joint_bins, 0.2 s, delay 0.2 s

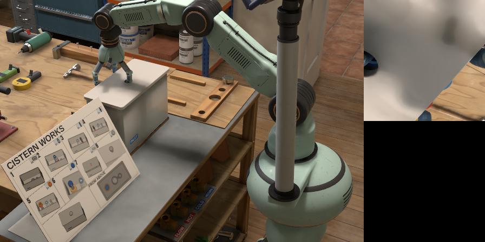R joints -2 43 59 -6 71 4, 649 -2 217, 6 -9 -99, 100 -2 6, 108, tips 0 -67 146, 52 30 146, -51 30 147. Torso joints 316. Base. Camera -378 1398 1162, 39 -74 -55, -88 -47 -1

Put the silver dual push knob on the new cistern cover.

128 127 122 128 135 127 186 128 132 128 128 128 128 128 128 128 128 128 128 128
